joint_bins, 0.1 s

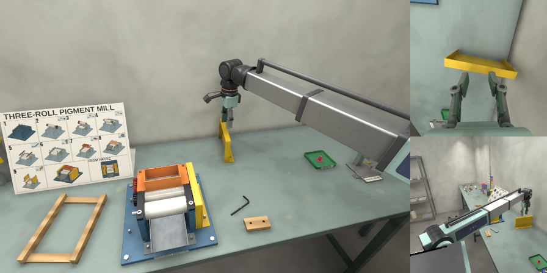R joints 66 92 194 194 0 -92 -72, 396 -773 161, 0 0 -100, 11 -99 0, 42. Torso joints 715. Base. Camera 666 -21 648, -19 -79 -58, -98 22 1

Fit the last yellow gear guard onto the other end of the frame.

128 128 128 128 128 128 152 111 128 128 128 128
